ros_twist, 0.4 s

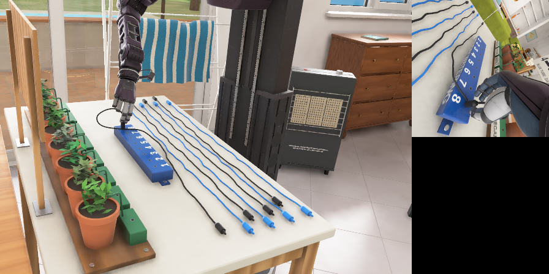R 369 -131 68, 21 -12 -97, 50 87 0, 19, tips 13 23 104, 20 55 105, 5 55 105, -8 34 55, -18 33 50. Base. Camera 1025 857 536, -66 -63 -40, -72 69 9

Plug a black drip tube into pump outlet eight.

twist: {linear: {x: -0.020, y: 0.046, z: 0.008}, angular: {x: 0.00, y: 0.00, z: 0.00}}
gripper: {position: 0.020}
thumb: {thumb_x: 0.000, thumb_y: 0.000, thumb_z: 0.000}
index: {index_x: 0.000, index_y: 0.000, index_z: 0.000}
middle: {middle_x: 0.000, middle_y: 0.000, middle_z: 0.000}
ring: {ring_x: 0.000, ring_y: 0.000, ring_z: 0.000}
little: {little_x: 0.000, little_y: 0.000, little_z: 0.000}
cmd_vel: {linear: {x: 0.000, y: 0.000}, angular: {z: 0.000}}
